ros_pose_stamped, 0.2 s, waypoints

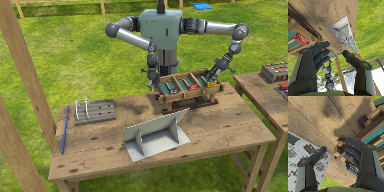R 422 13 255, -4 -2 -100, -98 22 3, 50, tips 0 -34 145, 23 33 146, 0 33 147, -23 33 146. L 452 413 383, 29 -50 -81, 95 8 29, 34, tips 0 27 145, 23 -25 147, 0 -25 147, -23 -25 147. Base. Camera 1858 384 1251, -77 -24 -59, -26 97 -6
right_pose: {position: {x: 0.4215, y: 0.0132, z: 0.2545}, orientation: {x: 0.626, y: -0.780, z: -0.006, w: 0.021}}
right_gripper: {position: 0.0496}
right_thumb: {thumb_x: 0.0000, thumb_y: -0.0344, thumb_z: 0.1448}
right_index: {index_x: 0.0230, index_y: 0.0330, index_z: 0.1465}
right_middle: {middle_x: 0.0000, middle_y: 0.0329, middle_z: 0.1466}
right_ring: {ring_x: -0.0230, ring_y: 0.0329, ring_z: 0.1464}
left_pose: {position: {x: 0.4516, y: 0.4132, z: 0.3830}, orientation: {x: 0.675, y: 0.672, z: -0.079, w: 0.295}}
left_gripper: {position: 0.0338}
left_thumb: {thumb_x: 0.0000, thumb_y: 0.0266, thumb_z: 0.1448}
left_index: {index_x: 0.0230, index_y: -0.0251, index_z: 0.1467}
left_middle: {middle_x: 0.0000, middle_y: -0.0250, middle_z: 0.1468}
left_ring: {ring_x: -0.0230, ring_y: -0.0250, ring_z: 0.1470}
base: {forward: 0.0000, left: 0.0000, turn_left: 0.000}

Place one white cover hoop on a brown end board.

right_pose: {position: {x: 0.4465, y: -0.0983, z: 0.2424}, orientation: {x: 0.389, y: -0.921, z: 0.002, w: 0.020}}
right_gripper: {position: 0.0501}
right_thumb: {thumb_x: 0.0000, thumb_y: -0.0348, thumb_z: 0.1447}
right_index: {index_x: 0.0230, index_y: 0.0341, index_z: 0.1464}
right_middle: {middle_x: 0.0000, middle_y: 0.0331, middle_z: 0.1465}
right_ring: {ring_x: -0.0230, ring_y: 0.0331, ring_z: 0.1463}
left_pose: {position: {x: 0.4516, y: 0.4135, z: 0.3826}, orientation: {x: 0.673, y: 0.675, z: -0.079, w: 0.292}}
left_gripper: {position: 0.0343}
left_thumb: {thumb_x: 0.0000, thumb_y: 0.0265, thumb_z: 0.1447}
left_index: {index_x: 0.0230, index_y: -0.0245, index_z: 0.1467}
left_middle: {middle_x: 0.0000, middle_y: -0.0244, middle_z: 0.1467}
left_ring: {ring_x: -0.0230, ring_y: -0.0244, ring_z: 0.1469}
base: {forward: -0.0005, left: 0.0004, turn_left: 0.000}
